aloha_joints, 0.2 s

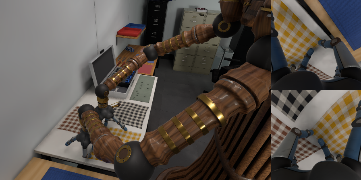R joints 23 61 -104 75 63 -71 -30, 681 -44 846, 0 0 -100, 1 100 0, 30, tips 0 -25 179, 146 0 158, 0 25 179, -146 0 158. L joints 38 55 -100 81 56 -76 -41, 681 154 847, 0 0 -100, 0 100 0, 29, tips 0 24 179, 146 0 157, 0 -24 179, -146 0 158. Torso joints 534. Base. Camera 363 699 1640, 14 -84 -53, -98 -20 6
[0.664, 0.962, -1.739, 1.405, 0.975, -1.334, -0.708, 0.15, 0.000, 0.024, 0.179, 0.146, 0.000, 0.157, 0.000, -0.024, 0.179, -0.146, 0.000, 0.158, 0.408, 1.058, -1.807, 1.309, 1.106, -1.241, -0.523, 0.15, 0.000, -0.025, 0.179, 0.146, 0.000, 0.158, 0.000, 0.025, 0.179, -0.146, 0.000, 0.158, 0.534, 0.000, 0.000, 0.000]

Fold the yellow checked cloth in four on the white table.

[0.663, 0.958, -1.741, 1.398, 0.971, -1.328, -0.710, 0.15, 0.000, 0.025, 0.179, 0.146, 0.000, 0.157, 0.000, -0.025, 0.179, -0.145, 0.000, 0.158, 0.412, 1.051, -1.808, 1.307, 1.100, -1.231, -0.526, 0.15, 0.000, -0.024, 0.179, 0.146, 0.000, 0.158, 0.000, 0.024, 0.179, -0.146, 0.000, 0.158, 0.534, 0.000, 0.000, 0.000]
